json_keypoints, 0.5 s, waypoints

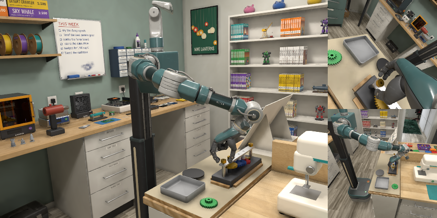R 542 -229 118, -1 0 -100, -96 -28 1, 32, tips 15 23 124, 24 70 125, 6 70 125, -10 41 61, -21 39 57. Base. Camera 990 -1192 550, -59 78 -20, 80 60 -5
{"arm": {"points": [543.3, -229.2, 237.6, 567.2, -221.8, 117.4, 517.5, -236.5, 117.8], "thumb": [14.8, 23.2, 124.0], "index": [24.3, 69.9, 124.7], "middle": [6.1, 70.0, 124.9], "ring": [-9.8, 41.0, 61.0], "little": [-21.2, 39.4, 57.1]}, "base": [0.0, 0.0, 0.000]}

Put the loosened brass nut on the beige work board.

{"arm": {"points": [543.4, -229.7, 245.4, 565.6, -241.7, 125.3, 519.7, -217.0, 125.6], "thumb": [14.6, 22.7, 124.0], "index": [24.2, 70.1, 124.7], "middle": [5.6, 69.7, 124.9], "ring": [-9.8, 40.9, 65.1], "little": [-21.3, 39.5, 59.0]}, "base": [-0.1, -0.2, 0.000]}
